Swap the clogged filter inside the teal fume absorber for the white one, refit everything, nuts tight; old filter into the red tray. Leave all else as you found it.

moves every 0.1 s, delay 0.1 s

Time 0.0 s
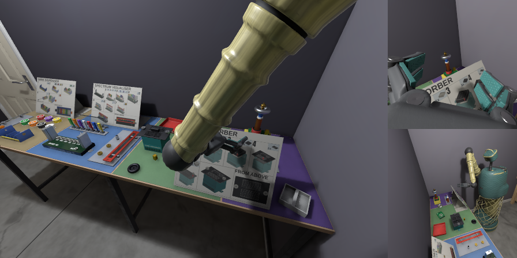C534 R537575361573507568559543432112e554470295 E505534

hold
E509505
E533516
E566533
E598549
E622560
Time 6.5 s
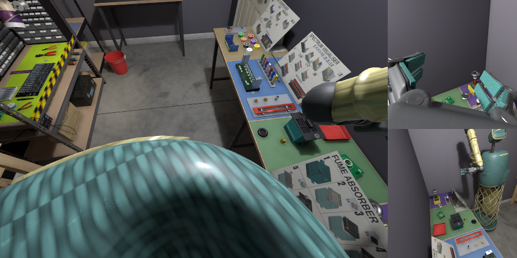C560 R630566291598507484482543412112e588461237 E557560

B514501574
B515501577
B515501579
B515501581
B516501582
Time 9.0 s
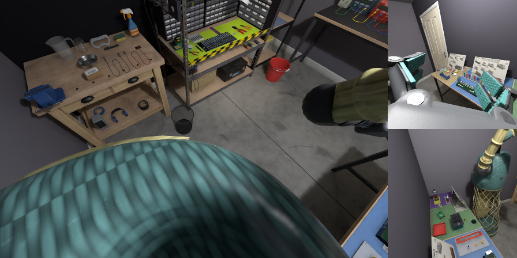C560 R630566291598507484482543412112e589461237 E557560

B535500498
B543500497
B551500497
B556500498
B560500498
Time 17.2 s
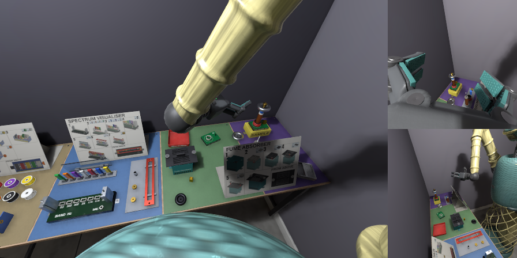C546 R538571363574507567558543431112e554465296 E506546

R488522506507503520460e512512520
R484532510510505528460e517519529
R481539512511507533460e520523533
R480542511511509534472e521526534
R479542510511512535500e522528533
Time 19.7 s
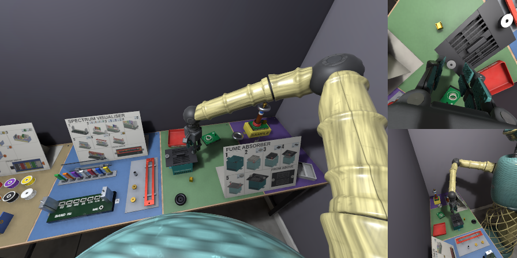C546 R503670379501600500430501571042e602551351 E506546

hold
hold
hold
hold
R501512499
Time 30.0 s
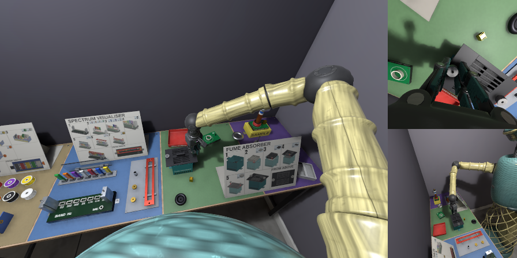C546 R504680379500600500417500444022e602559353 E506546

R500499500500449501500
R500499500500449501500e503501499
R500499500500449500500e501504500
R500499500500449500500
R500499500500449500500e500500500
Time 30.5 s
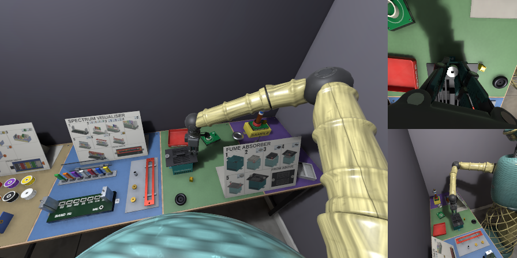C546 R504680379500600500501500400022e603561353 E506546

R500499500500450500500e504502499
R500499500500449500500e504502499
R500499500500449500500
R500499500500449501500e503501499
R500499500500449501500e504503499
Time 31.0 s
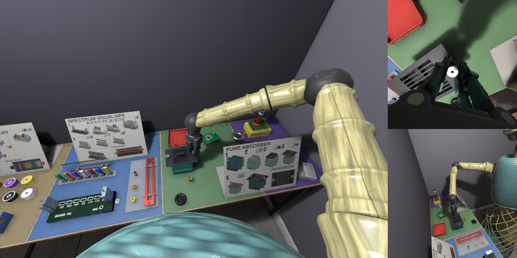C546 R503680379500600500584500445022e603561353 E506546

R500499500500449500500e501502500
R500499500500449500500e501503500
R500499500500449501500
R500499500500449501500e500500500
R500499500500450501500e503502499
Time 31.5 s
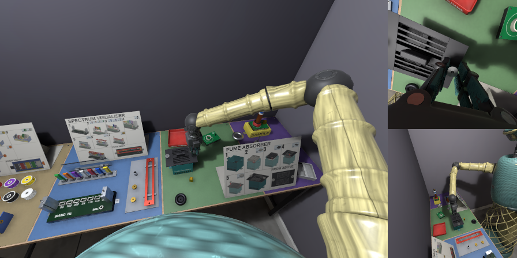C546 R504680379500600500592500539022e604562352 E506546

R500499500500458501500
R500499499500477500500
hold
hold
R500499500500500500514
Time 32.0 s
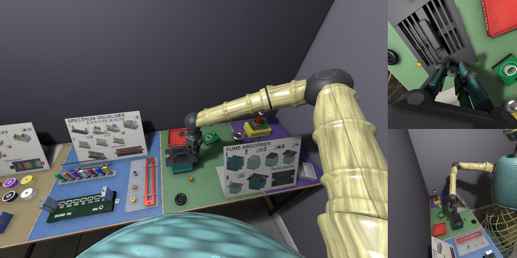C546 R504680379500600500554500584022e604562352 E506546

hold
hold
hold
R499501499500502500500e502504500
R499500499500518500500e502503500
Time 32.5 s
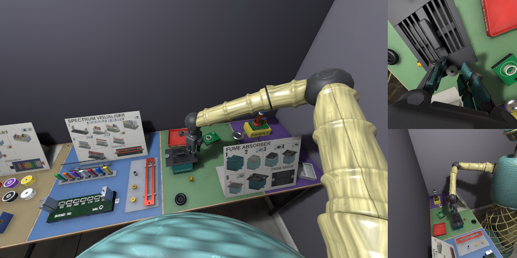C546 R504680379500600500554500584036e604562352 E506546

R500500500500538500500
R500500501500548500500e499498500
R499500500500550500500e500502500
R500500499500550500500e500501500
R500499500500551500500e499497500
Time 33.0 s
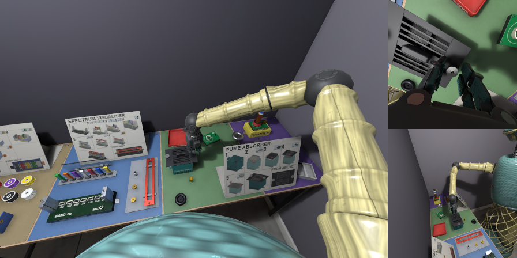C546 R504680379500600500595500531036e604562352 E506546

R500499500500551500500e499498500
R500500500500551500500e499499500
R500500500500551500500e500500500
R500500500500550499500
R500500500500551499500e497499501
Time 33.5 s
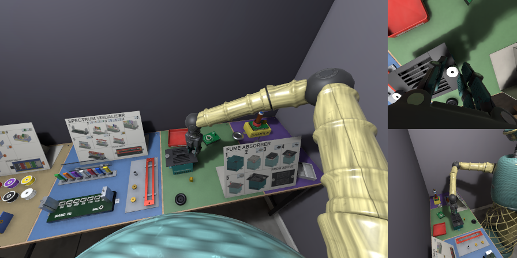C546 R504680379499600500579501438036e604562352 E506546

R499500500500551500500
R500500500500551500500e500499500
R500499500500550500500
R500499500500550500500e499498500
R500499500500551500500e500501500
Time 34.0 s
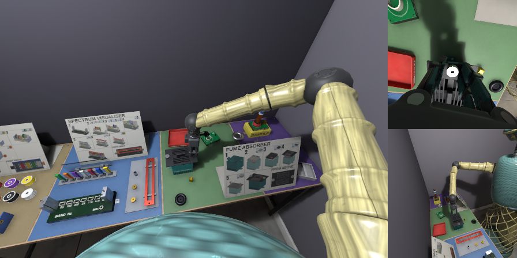C546 R503681379500600500493500400036e603560353 E506546

R500500500500551500500
R500500500500551500500e499497500
R499500499500550500500
R499500499500551500500e500500500
R500499500500551500500
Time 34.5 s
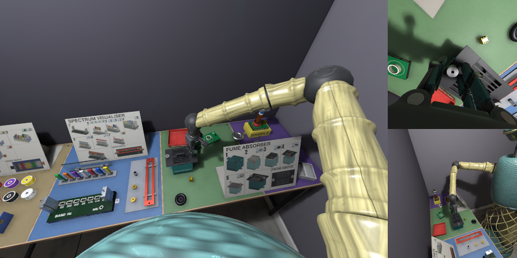C546 R504680379500600500413500450036e602559353 E506546

R500500500499550500500e499498500
R500499501500550500500e499498500
R500501500500551500500
R499500499500551500500e499497500
R499500499500551500500
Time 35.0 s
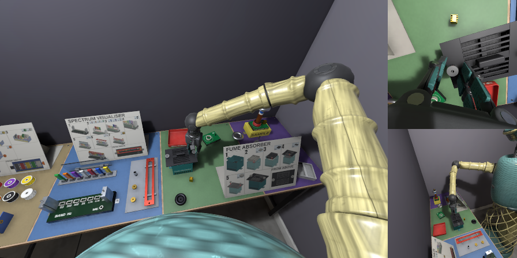C546 R504680379500600500411500545036e601557353 E506546

R500500500500551500500e499497500
R500499500500549500500
R500499500500533500500e499498500
R499499500500512500500
R500500500
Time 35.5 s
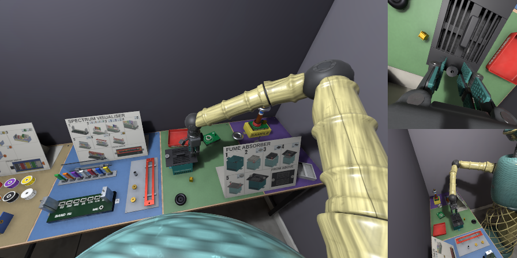C546 R504680379500600500476500597036e600556353 E506546

R500500500500500500464
hold
hold
hold
R499500500500498500500
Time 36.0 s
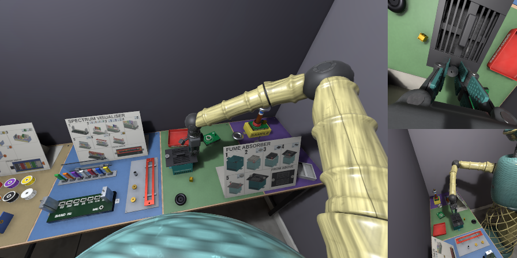C546 R504680379500600500478500598022e600556353 E506546

R499500500500482500500
R499500500500462500500e502503500
R499500500500452500500e503506500
R500500500500449500500e505504499
R500500500500449500500
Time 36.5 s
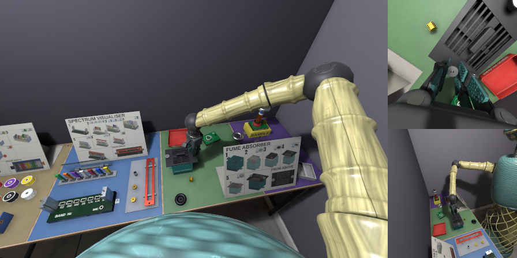C546 R504680379500600500436500576022e601557353 E506546

R500500500500449500500e502504500
R500500500500449500500
R500500500500449501500e502505500
R500500500500449500500e505504499
R500500500500449500500e504503499
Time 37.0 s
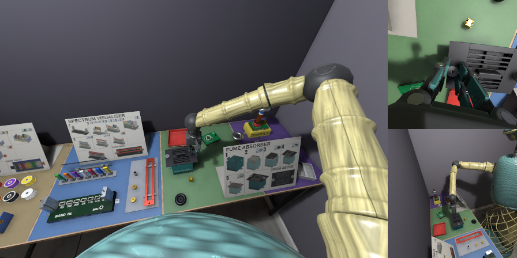C546 R504680379500600500401500488022e602559353 E506546

R500500500500449500500e504502499
R500500500500450500500
R500500500500449500500e502503500
R500500500500449500500
R500500500500450500500e504502499
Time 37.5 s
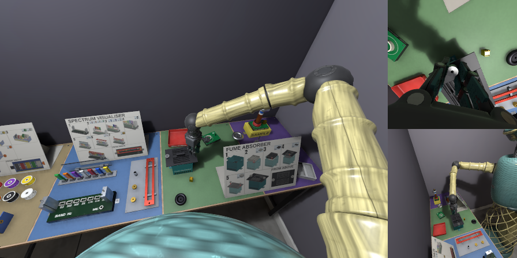C546 R504680379500600500454501411022e603560353 E506546

R500500500500449500500
R500500500500449500500e504502499
R500500500500449500500
R500500500500449500500e501503500
R500500500500449500500e504503499
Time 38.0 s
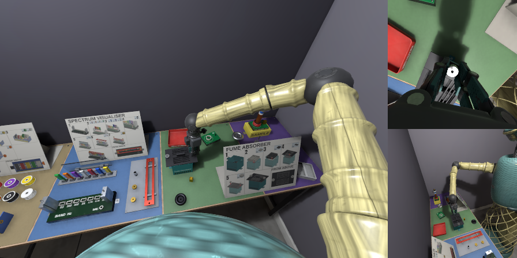C546 R503680379500600500548500412022e603561353 E506546

R500500501500449500500e501503500
R500500500500449500500e501503500
R500500500500449500500
R500500501500450500500e500501500
R499500500500449500500e501503500
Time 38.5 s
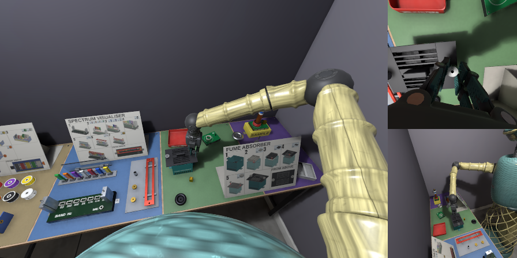C546 R504680379500600500600500491022e604562352 E506546

R499500500500449500500e501503500
R499500500500449500500e501502500
R499500500500450500500e501502500
R499500500500466500500
hold
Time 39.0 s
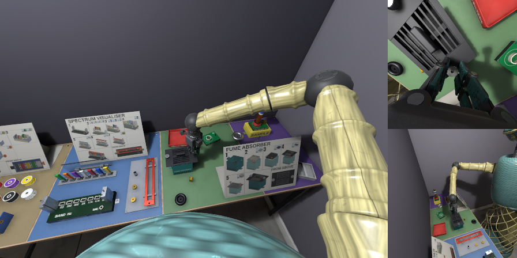C546 R504680379500600500563500577022e604563352 E506546

R499500500500498500500
hold
R499500500500500500514
hold
hold
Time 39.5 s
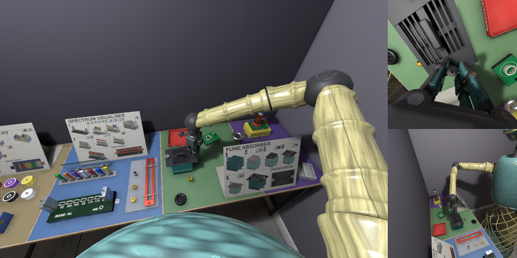C546 R504680379500600500554500584028e604563352 E506546

hold
R500499500500502500500
R500499500500518500500e500500500
R500500500500538500500e500501500
R500500500500548500500
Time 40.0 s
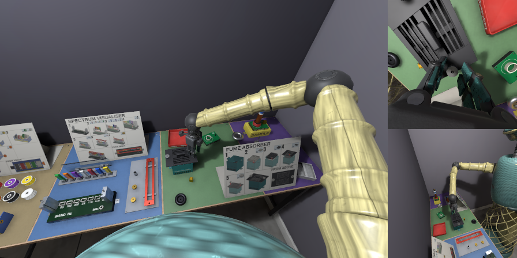C546 R503680379500600500564500577036e604563352 E506546

R500500500500550500500e499498500
R500500499500551500500e500501500
R500500499500551500500e500501500
R500499500500551500500
R500500500500551500500e500500500
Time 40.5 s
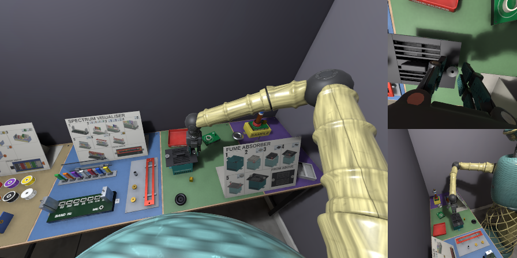C546 R504680379500600500600500492036e604562352 E506546

R499500500500551500500
R500500500500550500500e500500500
R500500500500550500500
R500500500499551500500e499497500
R500499500499551500500e499498500
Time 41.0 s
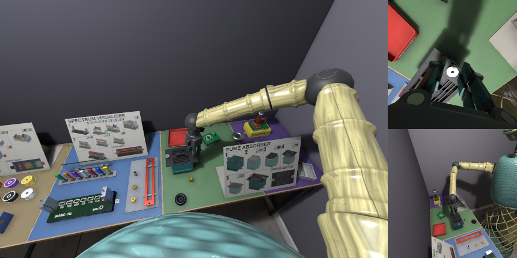C546 R504680379500600500550501413036e604561352 E506546

R500500500500551499500e500498500
R500500500500551499500e500498500
R500500500500550500500e500500500
R500500500500550500500
R499500500500551500500e499496500
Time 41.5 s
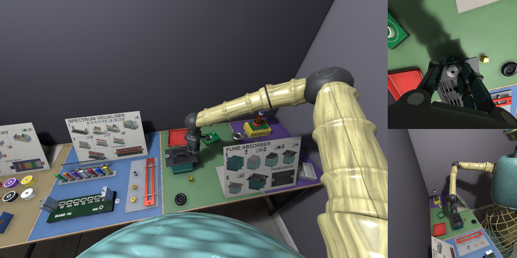C546 R504680379500600500455500410036e603560353 E506546

R499499500500551500500e500500500
R500499500500551500500
R500500500500551500500e499497500
R499500500499550500500
R500500499499550500500e499498500
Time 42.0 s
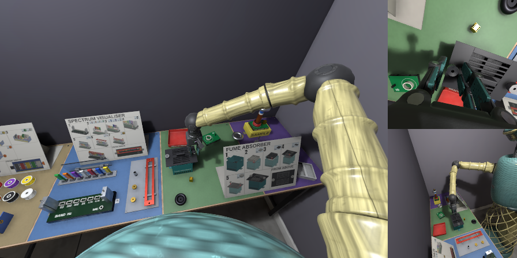C546 R504680379500600500401500487036e602559353 E506546

R500499500500551500500e499498500
R500500499500551500500e499498500
R500500500500551500500e498496500
R500500500500550500500e498496500
R499500500500549500500e498496500
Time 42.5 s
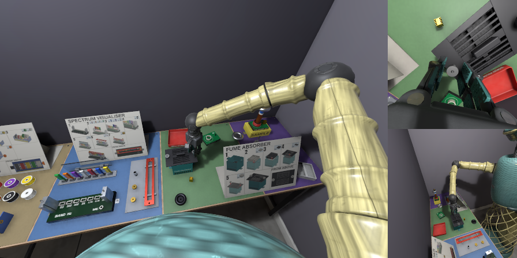C546 R504680379500600500434500575036e601557353 E506546

R499500500500533500500
R500499500500513500500
R500499500
R500500500500499500464
hold
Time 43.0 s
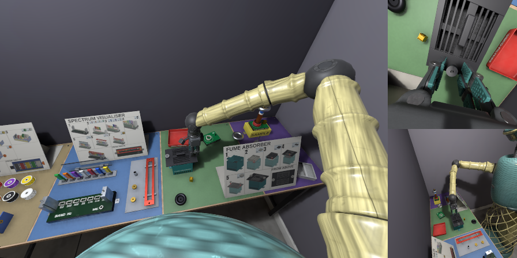C546 R504680379500600500478500598036e600555353 E506546

hold
hold
R500500501500499500500
R500500500500483500500e502503500
R500500500500462500500e503505500
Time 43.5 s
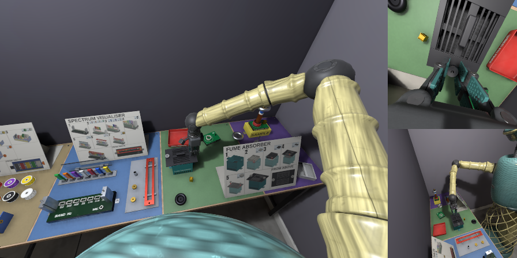C546 R504680379500600500477500597022e600555353 E506546

R500500500500451500500e502504500
R500500500500449500500e502504500
R500500500500450500500e502504500
R500500500500450500500e501502500
R500500500500449500500e501503500
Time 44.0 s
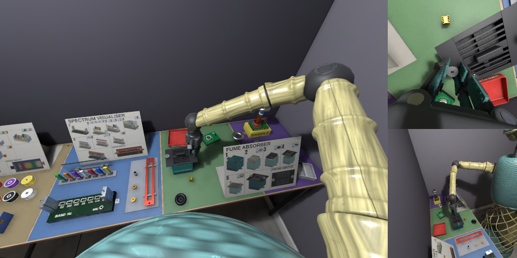C546 R504680379500600500411500546022e602558353 E506546

R500500500501449500500e502505500
R500500500500449500500
R500500500500449500500e501503500
R500500500500449501500
R500500500500449501500e504503499
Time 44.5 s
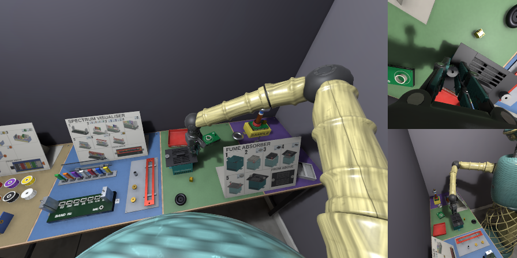C546 R504680379501600500413501451022e602559353 E506546

R500500500500449500500e502505500
R500500500500449500500
R500500500500449501500e503501499
R500500500500449500500e504503499
R500500500500450500500e501503500
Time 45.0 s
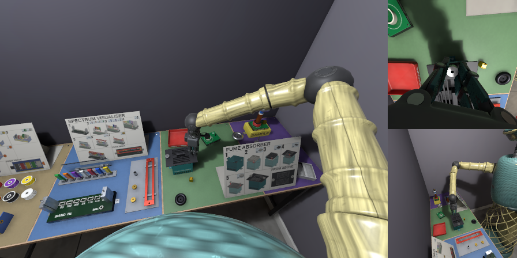C546 R504680379500600500492500400022e603560353 E506546

R500500500500449500500e501502500
R500500500500449500500e501503500
R500500500500449500500
R500500500500449500500e500500500
R500500500500450500500e502505500
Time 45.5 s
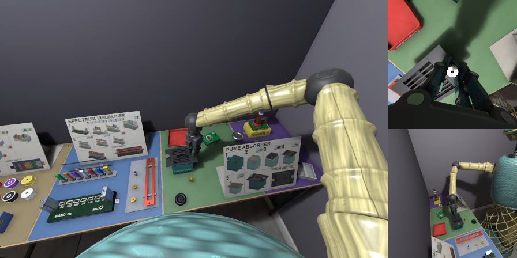C546 R504680379500600500578500438022e603561352 E506546

R500500500500450501500
R500500500500449500500e500501500
R500500500500449500500e501504500
R500500500500449501500e503502499
R500500500500449500500e500501500
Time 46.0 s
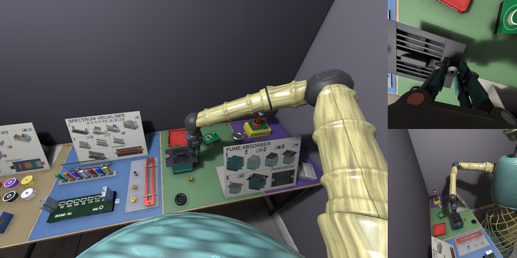C546 R504680379500600500596500530022e605563352 E506546

R500500500500451500500e500501500
R500500500500467500500
R500500500500487500500
hold
hold
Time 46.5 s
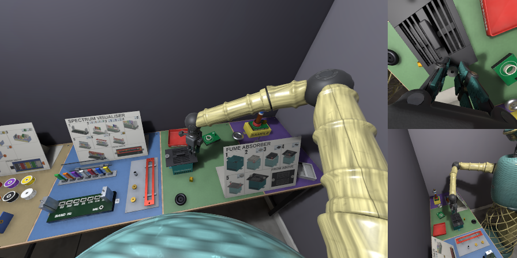C546 R504680379500600500554500584022e604562352 E506546

R500500500500500500514
hold
hold
hold
R499500499500502500500
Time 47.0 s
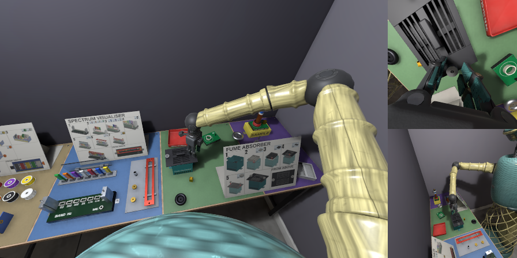C546 R504680379500600500554500584036e604562352 E506546

R499500500500517500500e501502500
R499499500500537500500e501503500
R500499500500548500500
R500500500500550500500e499497500
R499500500500550500500e500500500
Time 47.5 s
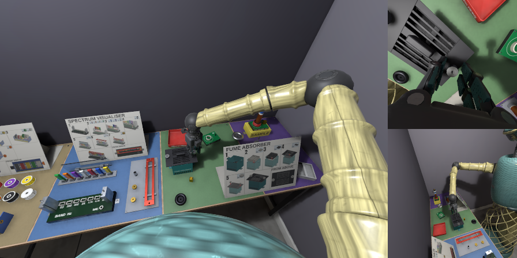C546 R503680379500600500587500549036e604562352 E506546

R500500500500550500500e500501500
R500500500500550500500
R500500499500550500500e500500500
R500499499500550500500
R500500500500550500500e500500500
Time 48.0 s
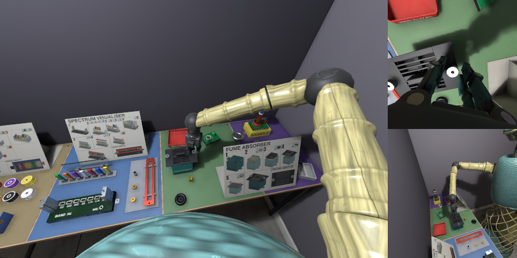C546 R503680379500600500590500457036e604562352 E506546

R500500500500550500500
R500500500499550500500e499498500
R500499500499550500500e500500500
R500500500500550499500e500498500
R500500500500550499500e497499501
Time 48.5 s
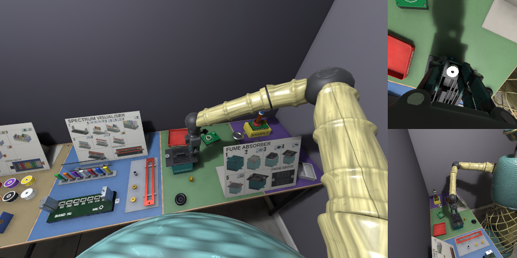C546 R504680379500600500516500401036e604561352 E506546

R499500500500550500500
R500500500500550500500e499497500
R500499500500550500500e499499500
R500499500500550500500e499498500
R500500500500550500500e499498500
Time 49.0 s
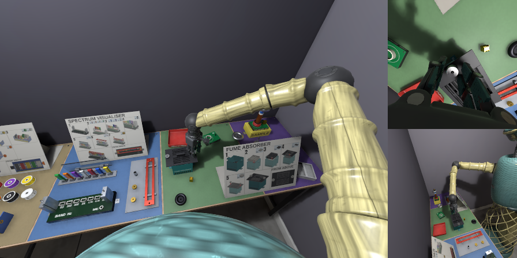C546 R504680379500600500428500430036e603560353 E506546

R499500500500550500500
R499500500500549500500e499497500
R500500500500532500500
R500500499500512500500
hold
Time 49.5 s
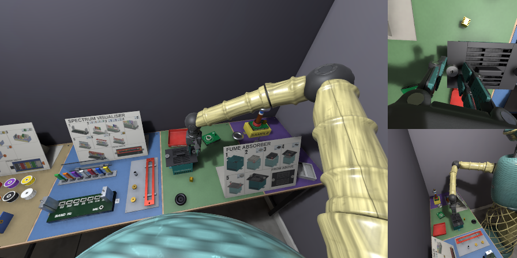C546 R504680379500600500400500509036e602558353 E506546

R500500500500500500464
hold
hold
hold
R500500500500498500500
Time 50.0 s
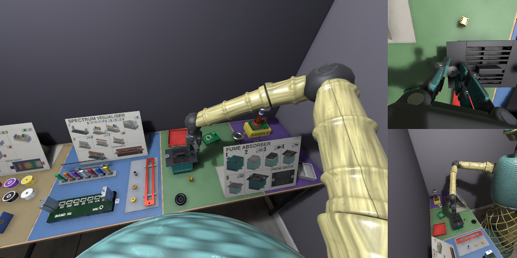C546 R504680379500600500401500511022e602558353 E506546

R500500500500482500500e501502500
R500500500500463500500e502504500
R500500500500453500500e502504500
R500500500500450500500e501503500
R500500500500450500500e500501500
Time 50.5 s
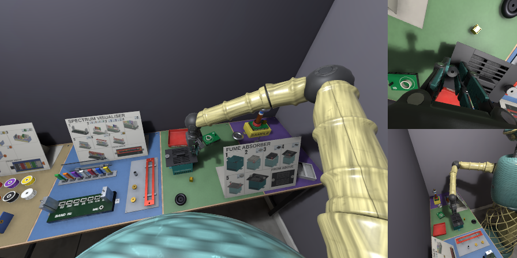C546 R504680379500600500407500464022e603559353 E506546

R500500500500450500500e500501500
R500500500500450500500e501503500
R500500500500450500500e501503500
R500500500500450500500e501503500
R500500500500450500500e501503500
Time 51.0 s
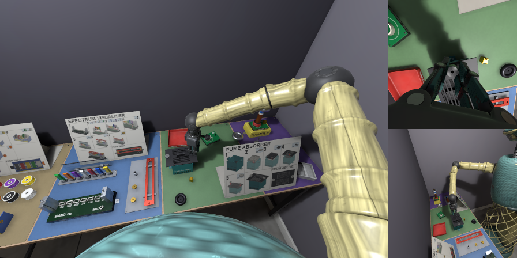C546 R504680379500600500477500403022e603560353 E506546

R500500500500450500500e501503500
R500500500500450501500
R500500500500450501500e503501499
R500500500500450500500e501503500
R500500500500450500500e501502500
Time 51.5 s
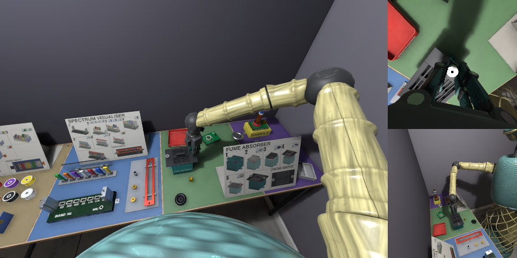C546 R504680379500600500567500426022e604561352 E506546

R499500500501450500500e501502500
R499500500501450500500
R500500500500450501500e500502500
R500500500500450501500e504504499
R500500500500450500500e501504500
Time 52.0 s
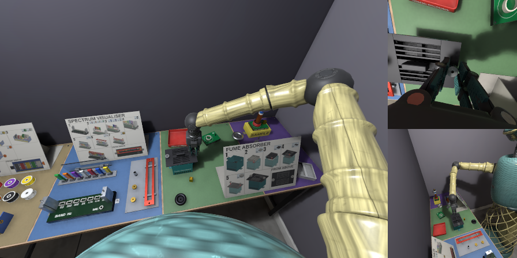C546 R504680379500600500599500512022e604562352 E506546

R499500500500450500500
R499500500500452501500e503501499
R499498500500467501500
R500495500
R500495500500498500500
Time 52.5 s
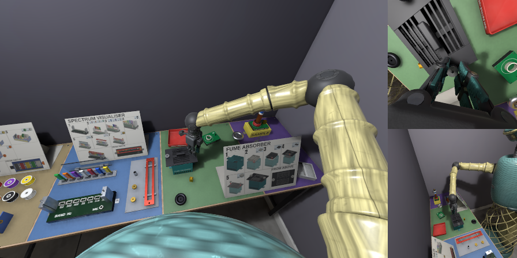C546 R504679379500600500556500583022e605562352 E506546

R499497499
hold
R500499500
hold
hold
